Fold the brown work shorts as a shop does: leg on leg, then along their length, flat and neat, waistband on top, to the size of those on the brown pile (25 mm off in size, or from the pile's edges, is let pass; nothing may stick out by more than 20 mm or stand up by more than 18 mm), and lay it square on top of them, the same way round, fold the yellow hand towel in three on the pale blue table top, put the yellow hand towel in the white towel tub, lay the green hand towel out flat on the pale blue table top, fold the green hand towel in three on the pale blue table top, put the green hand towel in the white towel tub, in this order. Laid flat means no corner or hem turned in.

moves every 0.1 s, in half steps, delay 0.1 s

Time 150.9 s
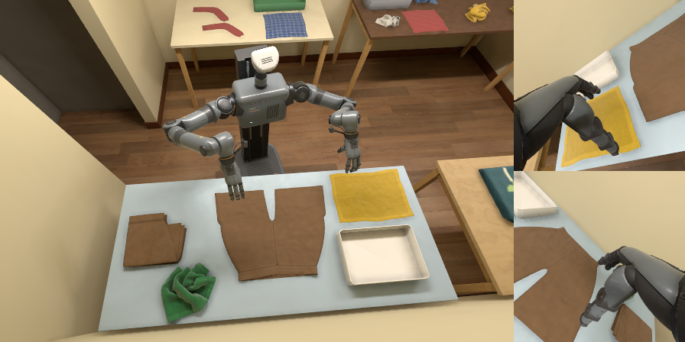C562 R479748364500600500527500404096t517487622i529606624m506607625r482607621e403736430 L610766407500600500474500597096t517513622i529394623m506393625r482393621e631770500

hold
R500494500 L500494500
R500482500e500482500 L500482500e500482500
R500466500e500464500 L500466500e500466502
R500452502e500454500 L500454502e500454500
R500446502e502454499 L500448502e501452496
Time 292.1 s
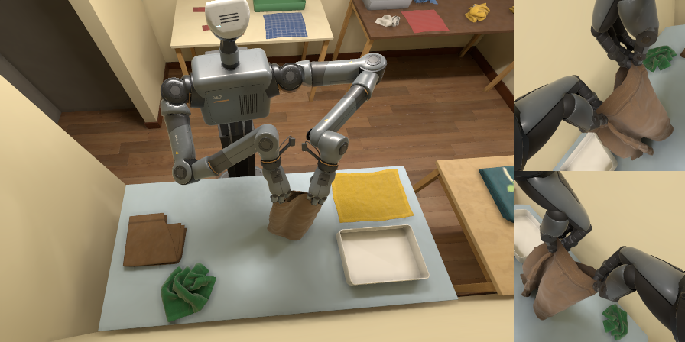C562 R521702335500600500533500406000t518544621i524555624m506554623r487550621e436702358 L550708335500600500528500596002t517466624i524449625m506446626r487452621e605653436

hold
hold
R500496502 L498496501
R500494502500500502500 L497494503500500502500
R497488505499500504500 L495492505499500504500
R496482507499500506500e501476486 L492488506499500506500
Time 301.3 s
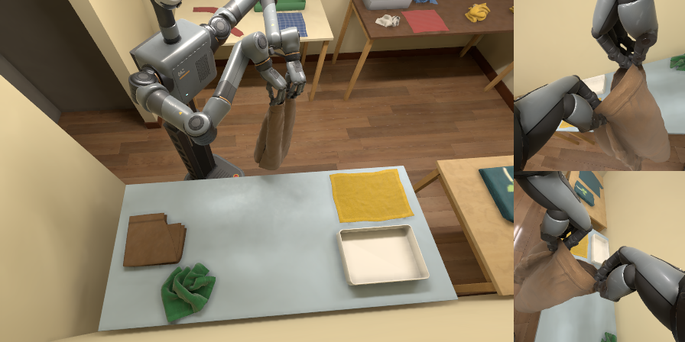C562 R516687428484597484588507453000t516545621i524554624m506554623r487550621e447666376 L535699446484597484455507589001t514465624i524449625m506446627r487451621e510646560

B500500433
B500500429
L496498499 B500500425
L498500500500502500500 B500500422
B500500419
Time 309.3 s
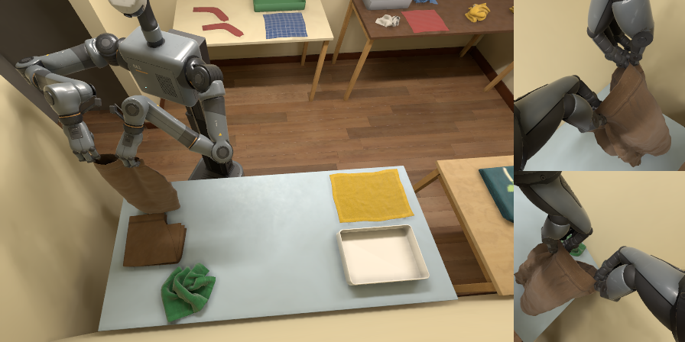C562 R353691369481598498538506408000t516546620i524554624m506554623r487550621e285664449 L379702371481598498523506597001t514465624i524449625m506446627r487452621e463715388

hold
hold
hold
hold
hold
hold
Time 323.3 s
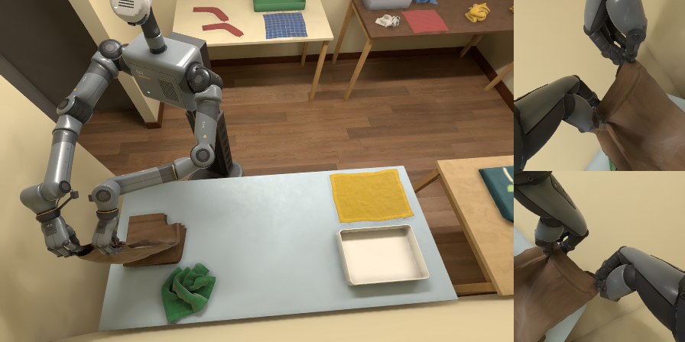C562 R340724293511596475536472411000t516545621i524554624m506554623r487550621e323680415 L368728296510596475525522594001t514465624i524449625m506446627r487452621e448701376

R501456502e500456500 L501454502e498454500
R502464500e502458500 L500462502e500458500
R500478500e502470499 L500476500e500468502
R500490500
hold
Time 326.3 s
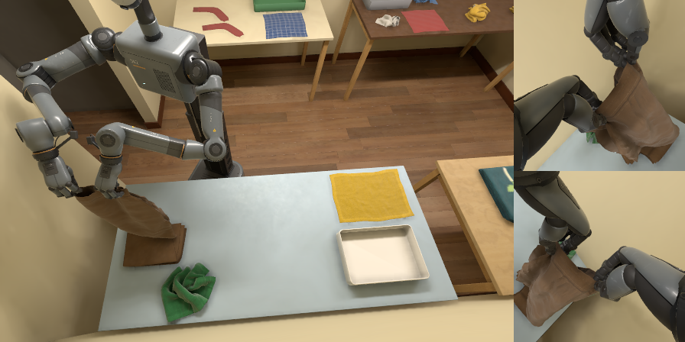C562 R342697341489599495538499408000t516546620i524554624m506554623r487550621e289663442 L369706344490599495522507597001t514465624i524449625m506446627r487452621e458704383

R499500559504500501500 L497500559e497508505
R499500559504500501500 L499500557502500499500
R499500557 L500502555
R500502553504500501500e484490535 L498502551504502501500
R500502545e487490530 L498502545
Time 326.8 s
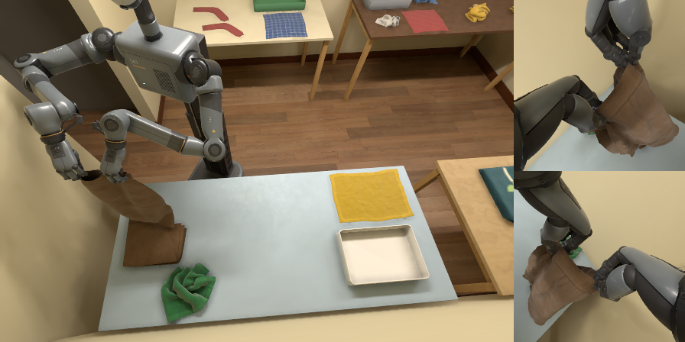C562 R342697357489599497538501408000t516546620i524554624m506554623r487550621e283662453 L368706360490599497522505597001t514465624i524449625m506446627r487452621e457707386

R499504539e488488526 L497500538502500500500
R499504531502500499500e491492522 L499502531
R499500522e494494517 L499500522
R498500516e496496509 L499500514
R500500510e499502504 L500500510
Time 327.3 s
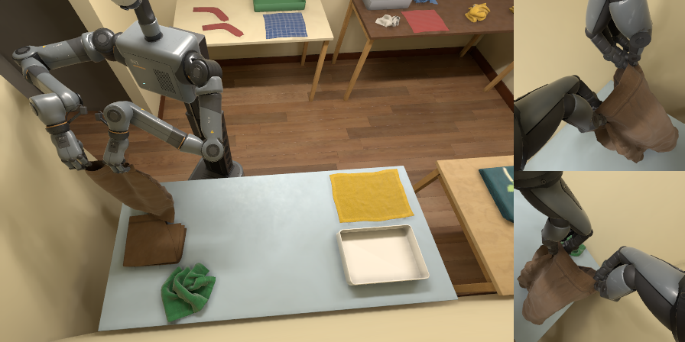C562 R341698366490599499538503408000t516546620i524554624m506554623r487550621e281660459 L368707368490599498523504597001t514465624i524449625m506446627r487452621e456709387

R501500504502500500500e500504500
R501500502e500498498
hold
hold
hold
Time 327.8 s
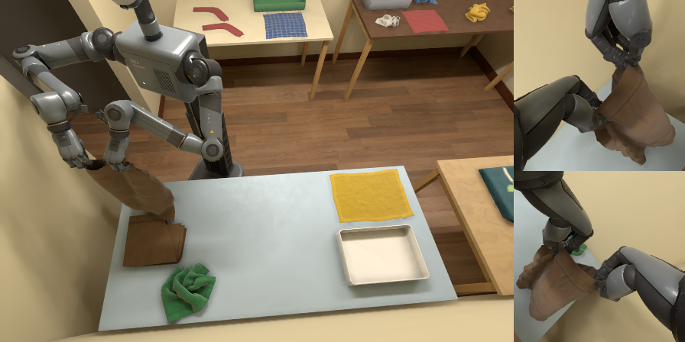C562 R341698367489599500538504408000t516546620i524554624m506554623r487550621e281660460 L368707369490599499523504597001t514465624i524449625m506446627r487452621e455709387

hold
hold
hold
hold
hold
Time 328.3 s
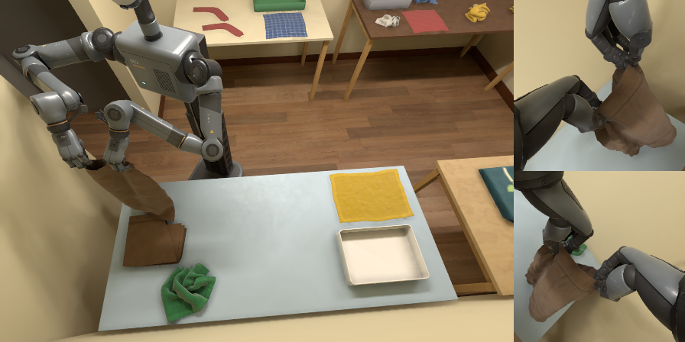C562 R341698367489599500538504408000t516546620i524554624m506554623r487550621e281660460 L368707369490599499523504597001t514465624i524449625m506446627r487452621e455709387

hold
hold
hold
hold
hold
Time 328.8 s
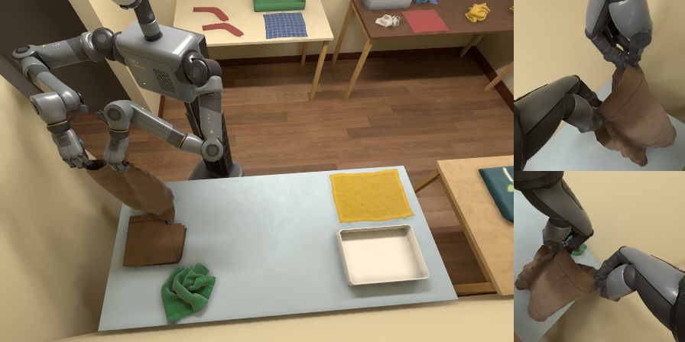C562 R341698367489599500538504408000t516546620i524554624m506554623r487550621e281660460 L368707369490599499523504597001t514465624i524449625m506446627r487452621e455709387

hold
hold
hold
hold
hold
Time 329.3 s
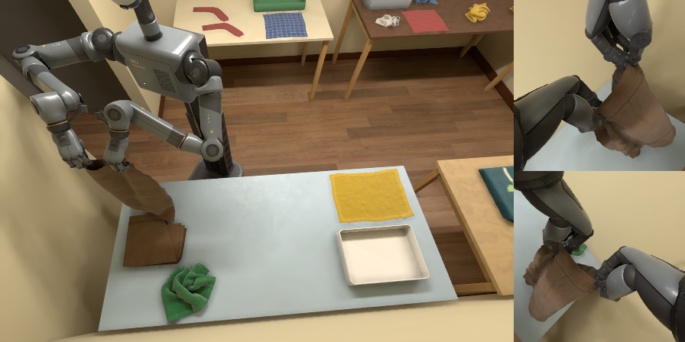C562 R341698367489599500538504408000t516546620i524554624m506554623r487550621e281660460 L368707369490599499523504597001t514465624i524449625m506446627r487452621e455709387

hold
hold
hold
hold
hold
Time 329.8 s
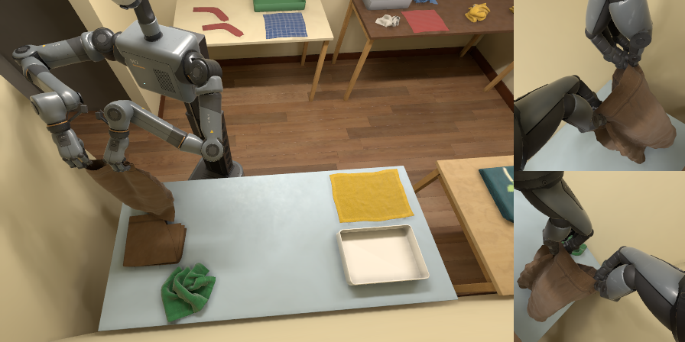C562 R341698367489599500538504408000t516546620i524554624m506554623r487550621e281660460 L368707369490599499523504597001t514465624i524449625m506446627r487452621e455709387

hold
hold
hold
R500502500 L500502500
R500506498 L500506498
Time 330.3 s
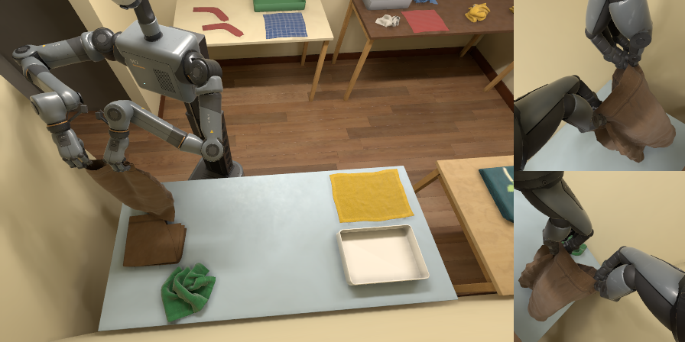C562 R341698367489599500538504408000t516546620i524554624m506554623r487550621e281660460 L368707369490599499523504597001t514465624i524449625m506446627r487452621e455709387

R501514496 L501514496
R500520492 L501520494
R501528488 L502526490502500500500
R501532486498500500500 L501532486
R498534481 L502534482
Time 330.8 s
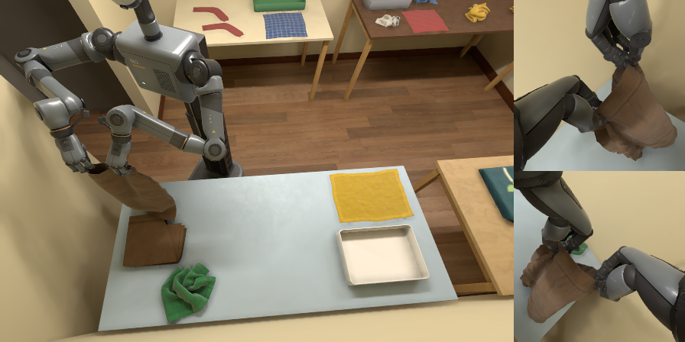C562 R341704364490599499538503408000t516546620i524554624m506554623r487550621e281664458 L368714366490599500523503597001t514465624i524449625m506446627r487452621e459710389

R497534479 L501532480
R496532474498500500500 L498530475499500498500
R492530472497500497500 L496530472497500495500
R488530471497500495500 L493528470497500495500
R489528469497498495500 L489524467
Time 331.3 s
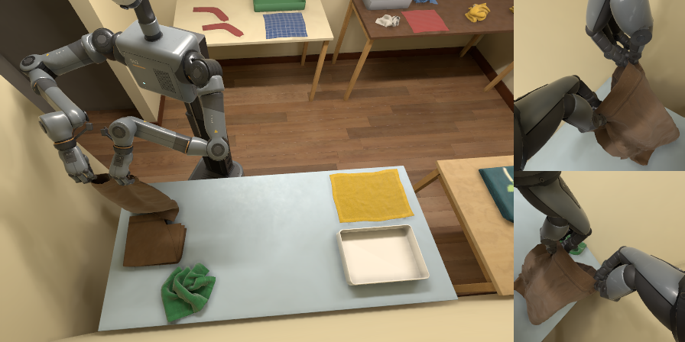C562 R340713357492600498538501408000t516546620i524554624m506554623r487550621e283669455 L367722359493600498523504597001t514465624i524449625m506446627r487452621e461710389

R487524466497498495500 L488520464497500497500
R488520464497500495500 L488516462497500495500e491486486
R488516464497500495500 L490512463497500495500
R488514462495500495500 L490510463497500495500
R488514462495500495500 L491508461497500495500
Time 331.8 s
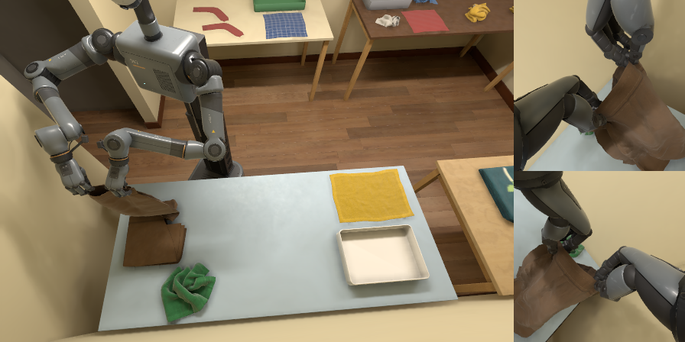C562 R336719347496600495539497408000t516546620i524554624m506554623r487550621e286673451 L364727349497600496523505597001t514465624i524449625m506446627r487452621e458708386

R488514462497500495500 L489506460495500495500
R489510460497500495500 L491504459495500495500
R491508459495500495500e514502476 L493504459497500495500
R491504457495500495500 L493500457497500497500
R493502457495500495500 L495498458497500497500
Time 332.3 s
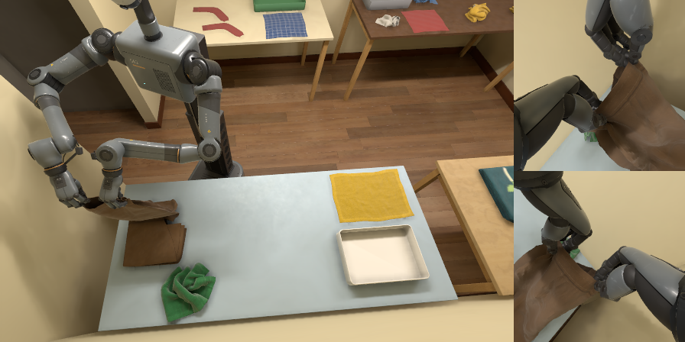C562 R333722335501600492539492408000t516546620i524554624m506554623r487550621e289675445 L361728337502600493523507597001t514465624i524449625m506446627r487452621e453704383

R497498458 L497496460497500497500
R495494460496502499500 L497494460495502497500
R497492458495502497500 L499490459
R497494458495500497500 L499490459497500497500
R499494459 L501490459497500497500
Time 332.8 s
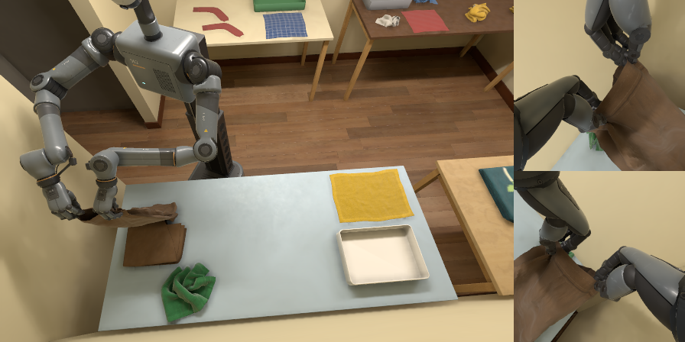C562 R333722323504599488538488408000t516546620i524554624m506554623r487550621e295676437 L361727325505599490524509597001t514465624i524449625m506446627r487452621e450700381

R500494457497500497500 L501492459495500497500e493480488
R502496457495500497500 L504496458e494482488
R504496458 L504496458496500499500e494486490
R503498460496500499500 L506498458
R504498458 L505498460496500501500
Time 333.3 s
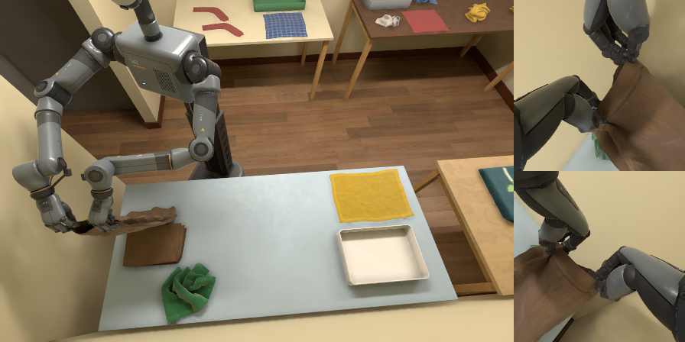C562 R333721312506599486538484409000t516546620i524554624m506554623r487550621e304675428 L361726314507599486524512596001t514465624i524449625m506446627r487452621e448696378

R503500460496502501500 L505500462
R502498464 L504500464496500499500
R503500470 L503498470
R502498476496500499500 L503500478
R502500484 L503500486
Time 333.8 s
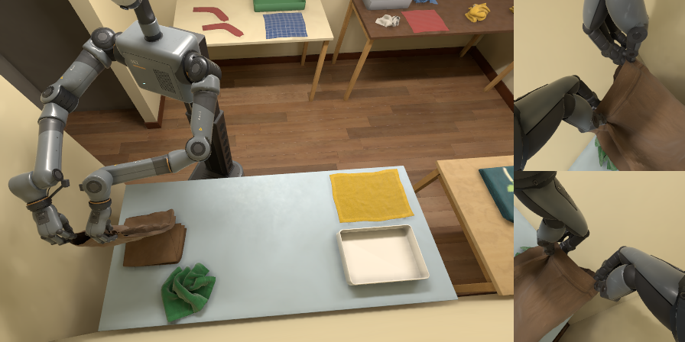C562 R334721302506598483538482409000t516546620i524554624m506554623r487550621e314674420 L362727304507599484524514596001t514465624i524449625m506446627r487452621e446694377

R500500492 L502498492
R499498498
L500498500
L500498502498500500500
hold
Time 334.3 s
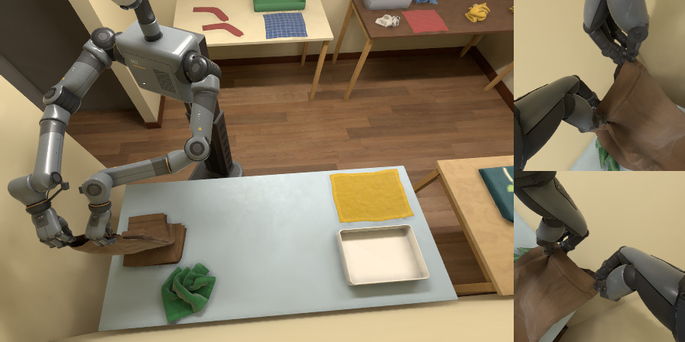C562 R334721301506598483537482409000t516546620i524554624m506554623r487550621e316674419 L362727303507598484524514596001t514465624i524449625m506446627r487452621e445694377

hold
hold
hold
hold
hold
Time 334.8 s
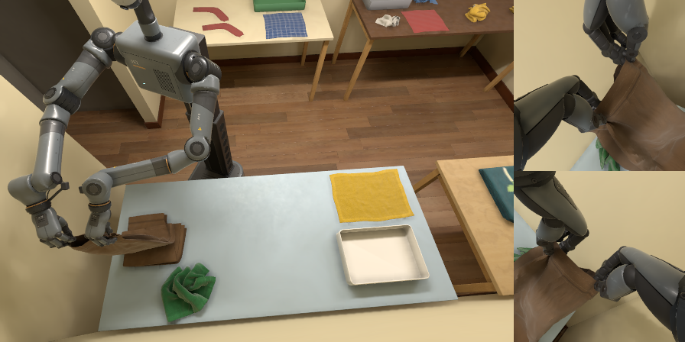C562 R334721301506598483537482409000t516546620i524554624m506554623r487550621e315674419 L362727303507598484524514596001t514465624i524449625m506446627r487452621e445694377

hold
hold
hold
R501498504 L501498504500502500500
R502496511502502500500 L502496509
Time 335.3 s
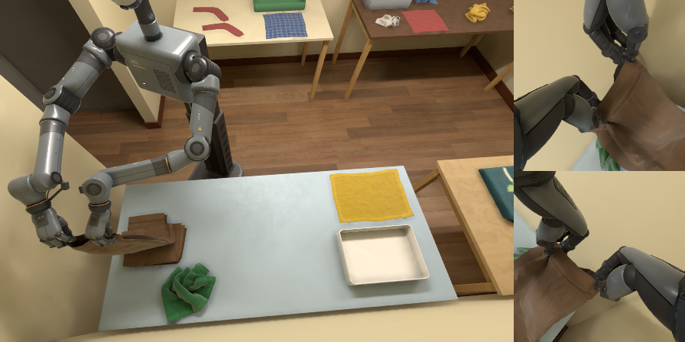C562 R334721301506598483537482409000t516546620i524554624m506554623r487550621e315674420 L362727303507598484524514596001t514465624i524449625m506446627r487452621e446694377

R502494519502502499500 L505492515502502500500
R503490523502504499500 L505488522504504501500
R506490528504504499500e471496520 L507486524504506499500
R507490530504504499500e469490519 L507486524
R508490528505504497500e473494520 L507486524502504499500
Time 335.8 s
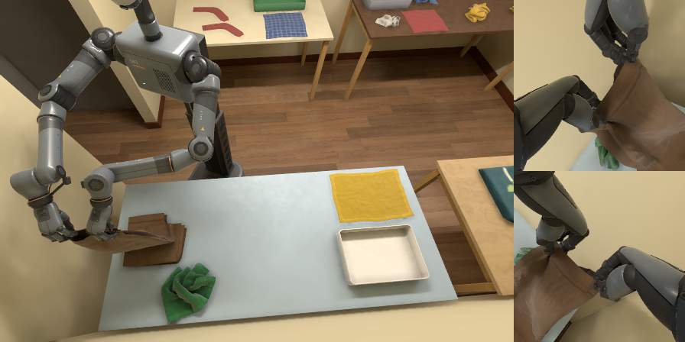C562 R335719307506599486534484407000t516546620i524554624m506554623r487550621e308673424 L363724309506599486528512595001t514465624i524449625m506446627r487452621e449694377

R508490527505504497500 L509486523504506499500
R508490527504504499500 L511486523504506499500
R510490527502504499500 L513488524504506499500
R514488530502504499500 L515486524504504499500
R516488530502506499500 L517482524502504499500
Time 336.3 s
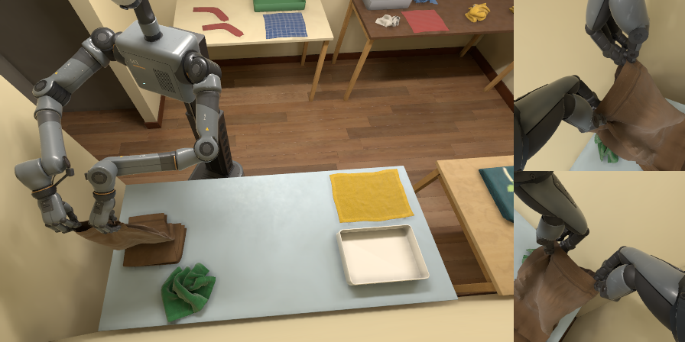C562 R338717314507599488530487406000t516546620i524554624m506554623r487550621e302673429 L366721315507599489532509594001t514465624i524449625m506446627r487452621e454695377

R518488531502506499500 L519484523502506499500
R518488529504504499500 L520488521502506499500e525494498
R517490523504504499500 L517490516503504497500
R517492516502504499500 L514492509502504499500
R513498507500504498500 L511498498
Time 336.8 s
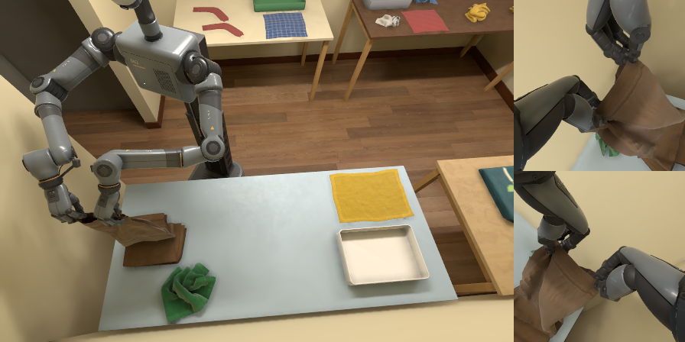C562 R342714321508599491525489404000t516546620i524554624m506554623r487550621e298673433 L371718320508599490537506593001t514465624i524449625m506446627r487452621e460695377

R509504496 L509506490500504500500
R508512485500502500500 L508512483
R507516479498504500500 L507514479498502500500
R506514481 L505512481
R505510487 L503508488
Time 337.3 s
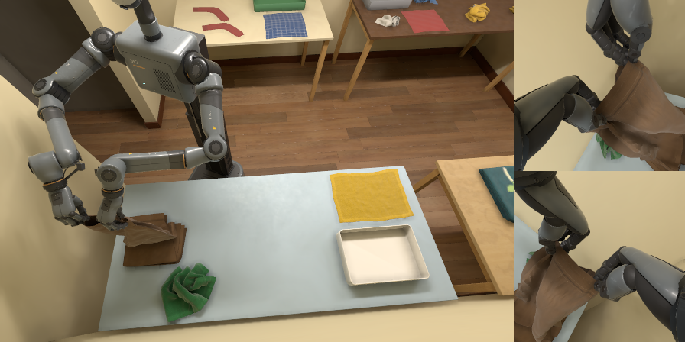C562 R345717318508599490523488403000t516546620i524554624m506554623r487550621e301675430 L373721315508599489539507592001t514465624i524449625m506446627r487452621e461695378

L501502496
hold
hold
hold
R500500500
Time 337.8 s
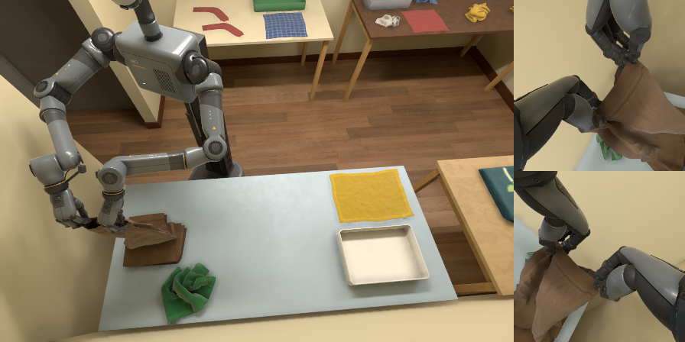C562 R345717317508599489523488403000t516546620i524554624m506554623r487550621e302675429 L373721315507599489539507592001t514465624i524449625m506446627r487452621e461695378

hold
hold
hold
L500498502
R499498498 L499500498
R498500491498500501500 L497500493498500500500
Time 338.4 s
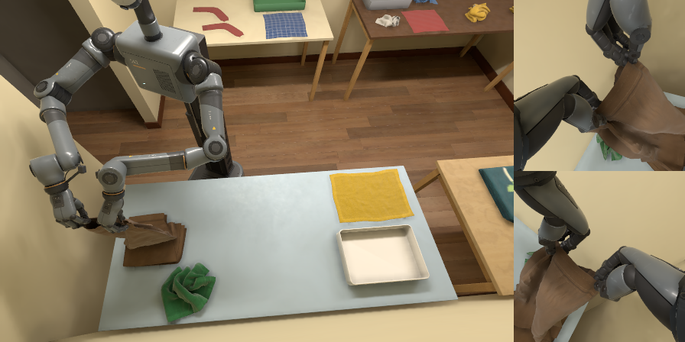C562 R345718317508599489523488403000t516546620i524554624m506554623r487550621e302675429 L373722314507599489539507592001t514465624i524449625m506446627r487452621e461695378

R496502483496498501500 L493502484496498501500
R492504473494496501500 L491506475494496501500
R489506467491496502500 L491510469492496500500
R488510462491496502500 L489512467489496502500
R488514462489496502500 L489514467489496502500
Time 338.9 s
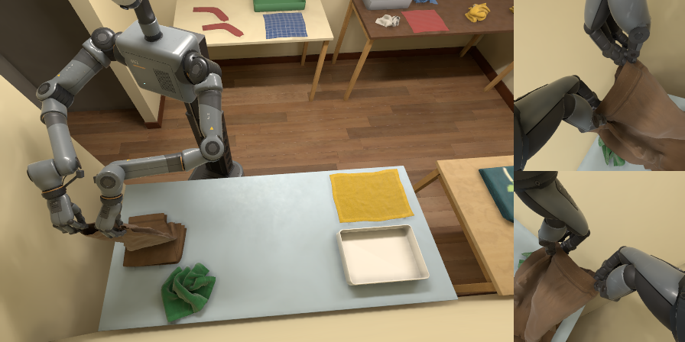C562 R343719310507599485526483405000t516546620i524554624m506554623r487550621e307676426 L371724308507598484536512592001t514465624i524449625m506446627r487452621e457695377

R490514463489496502500 L491516469491494502500
R492516465489496502500 L490518471491496502500
R491518467489496502500 L492520472489496502500
R491522467489496502500 L492524473489496504500
R493526468489496504500 L491528475489498504500
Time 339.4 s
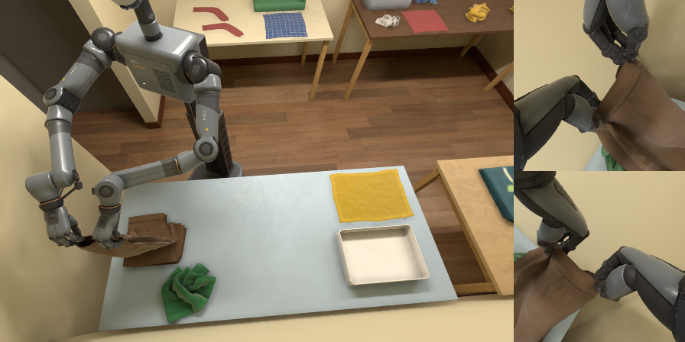C562 R340724299506597476530475408000t516546620i524554624m506554623r487550621e315678421 L368729299506597476531521593001t514465624i524449625m506446627r487452621e452696378

R493530470489498504500 L495532476489498502500
R494530472489498502500 L497532477489498502500
R495528476489498502500 L496530481491498502500
R496524481491498502500 L497526487493498503500
R497516487 L500518492494498501500
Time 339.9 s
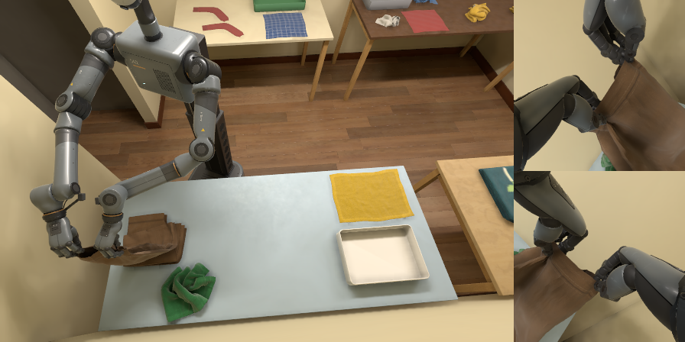C562 R338732291505594467533468411000t516545621i524554624m506554623r487550621e328679415 L366737292505595468529529591001t514465624i524449625m506446627r487452621e447699380

R499510494498500501500 L500510498
R500504498498500501500 L500504500
hold
hold
hold
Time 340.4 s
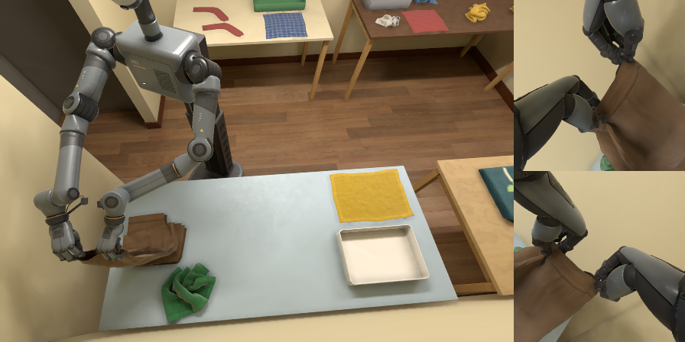C562 R338734290505594466534466412000t516545621i524554624m506554623r487550621e332678414 L366740291505594466528531591001t514465624i524449625m506445627r487452621e447699380

hold
hold
hold
R500498502
hold
R498498501 L500498502
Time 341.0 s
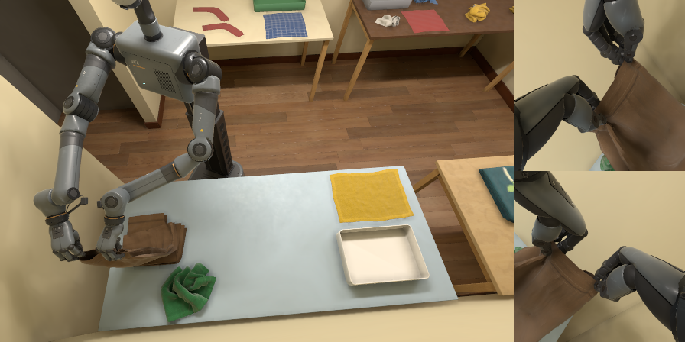C562 R338734290505594466534466412000t516545621i524554624m506554623r487550621e332679414 L366740291505594466528531591001t514465624i524449625m506445627r487452621e447699380

R499494504 L501494504
R501488506502500499500 L503490507502500500500e509492496
R499484512504502499500 L502484511504502501500
R502478519504502499500e447494516 L500476516504502499500i498522489
R502474527506502499500 L501472521507502497500
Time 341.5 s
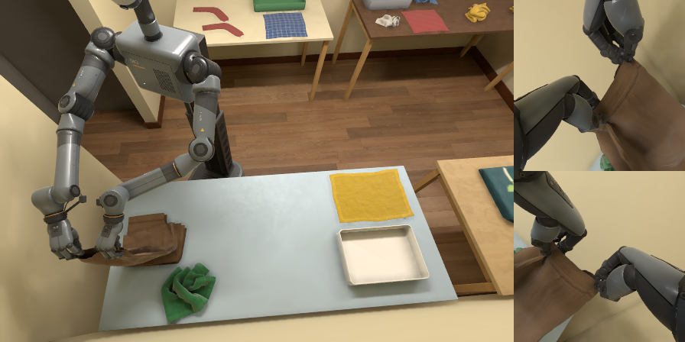C562 R338731292505595468533468411000t516546621i524554624m506554623r487550621e324678417 L366737293505595468529529591001t514465624i524449625m506446627r487452621e449698379

R503468531509502498500 L500466527509504498500
R504464536511504496500 L501460531509504498500
R505460540511504496500 L504456534511502498500
R507458543511504496500 L506456536513504499500
R507458543513502497500 L506456538511504498500
